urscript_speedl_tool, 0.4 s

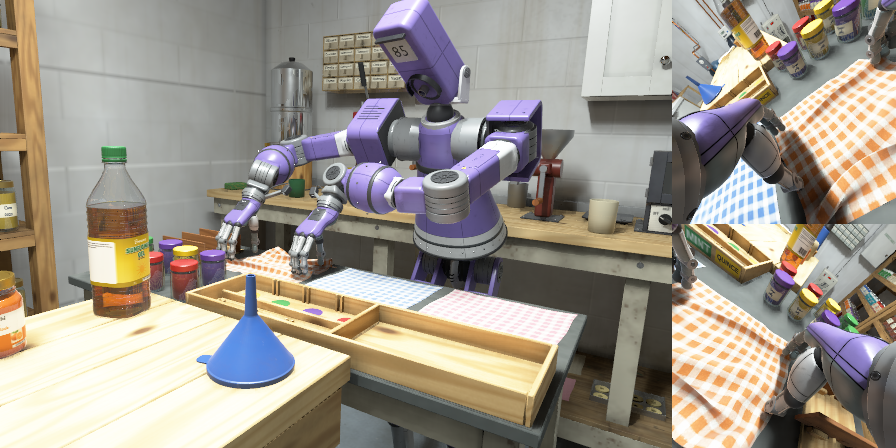R -237 307 1224, 0 100 0, -52 0 -85, 78, tips 15 0 124, 21 93 126, 4 93 125, -13 94 122. L -58 306 1113, 0 100 1, 58 -1 82, 79, tips 15 0 124, 21 -93 125, 4 -94 125, -12 -94 122. Base. Camera 333, 0 18 98, 100 -3 0

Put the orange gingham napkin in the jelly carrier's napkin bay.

speedl(in_tool([0.001, -0.018, -0.004, 0.00, 0.00, 0.00]), a=5) # right
rq_move(86) # right
set_thumb([0.000, 0.017, 0.000]) # right
set_index([0.000, -0.027, 0.000]) # right
set_middle([0.000, -0.014, 0.000]) # right
set_ring([0.000, -0.029, 0.000]) # right
speedl(in_tool([0.002, 0.014, -0.004, 0.00, 0.00, 0.00]), a=5) # left
rq_move(96) # left
set_thumb([0.000, -0.029, 0.000]) # left
set_index([0.000, 0.015, 0.000]) # left
set_middle([0.000, 0.031, 0.000]) # left
set_ring([0.000, 0.029, 0.000]) # left
set_base([0.000, 0.000, 0.000])
